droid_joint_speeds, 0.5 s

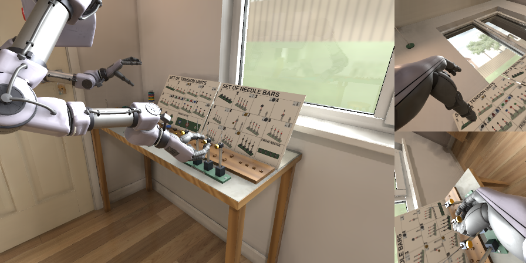R joints -40 31 124 151 31 15, 353 -316 129, 96 26 0, 17 -62 -76, 16, tips 14 31 124, 22 63 125, 5 62 125, -12 43 56, -28 40 51. L joints -58 15 135 0 29 -1, 289 257 298, 92 -15 -37, -34 20 -92, 96, tips 15 12 123, 26 -105 124, 5 -106 125, -16 -106 122, -40 -102 103. Torso joints 621. Base. Camera -16 -919 434, 46 81 -35, 87 -49 1

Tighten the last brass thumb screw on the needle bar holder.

[0.01, -0.47, -0.08, -1.11, -0.13, -0.04, 0.80, 0.000, 0.000, 0.000, 0.001, 0.002, 0.000, 0.000, 0.003, 0.000, 0.000, -0.004, 0.014, 0.000, -0.003, 0.013, 0.00, 0.00, 0.00, 0.00, 0.00, 0.00, 0.00, 0.000, 0.000, 0.000, 0.000, 0.000, 0.000, 0.000, 0.000, 0.000, 0.000, 0.000, 0.000, 0.000, 0.000, 0.000, 0.000, 0.000, 0.000, 0.000]
